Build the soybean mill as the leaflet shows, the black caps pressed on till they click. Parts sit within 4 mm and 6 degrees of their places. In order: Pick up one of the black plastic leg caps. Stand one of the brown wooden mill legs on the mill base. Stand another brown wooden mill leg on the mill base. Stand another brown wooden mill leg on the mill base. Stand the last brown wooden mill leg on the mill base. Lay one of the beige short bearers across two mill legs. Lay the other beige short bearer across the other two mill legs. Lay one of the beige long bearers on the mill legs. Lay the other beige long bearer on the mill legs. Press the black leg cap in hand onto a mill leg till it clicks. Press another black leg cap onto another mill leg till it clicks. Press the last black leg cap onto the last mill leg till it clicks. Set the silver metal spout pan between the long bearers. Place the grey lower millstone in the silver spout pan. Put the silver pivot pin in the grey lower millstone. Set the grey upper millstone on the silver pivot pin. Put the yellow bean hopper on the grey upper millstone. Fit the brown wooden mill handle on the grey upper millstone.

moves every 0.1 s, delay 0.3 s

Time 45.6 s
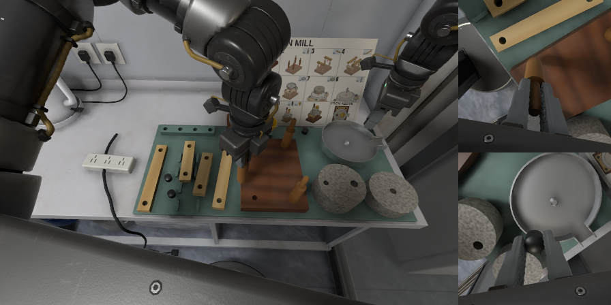C555 R595606351500600500552500585022e617515296 L512608316500600501572500570013e463514336 E512555

hold
hold
hold
hold
L500501500
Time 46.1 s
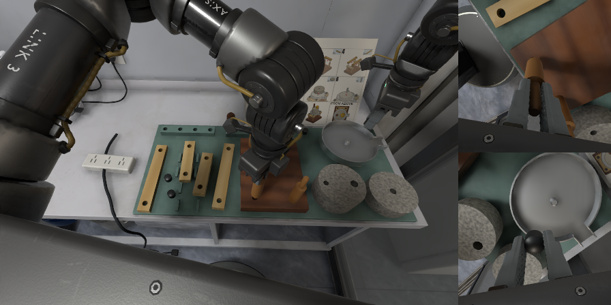C555 R596606351500600500552500585022e617515296 L518613311500600501572499570013e468518335 E512555

L499503500
L499505499
L500506499
L500506499
L500506500
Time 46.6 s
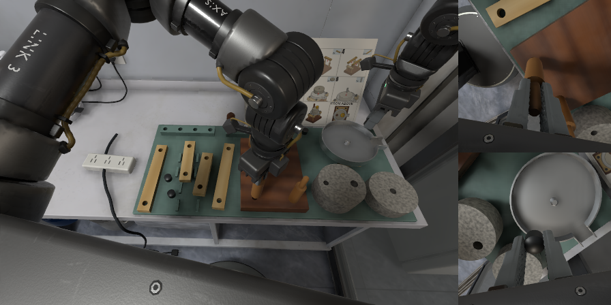C555 R595606351500600500552500585022e617515296 L518614311500600501572500570013e468519335 E512555

L500506500
L500506500
L500506500
L499506500
L499506500
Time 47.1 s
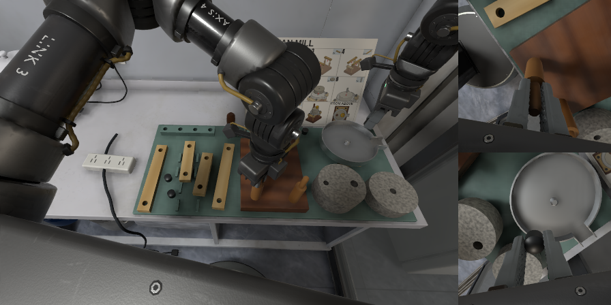C555 R595606351500600500552500585022e617515296 L518617311500600501572500570013e469521336 E512555

L500506500
L500504500
hold
hold
hold
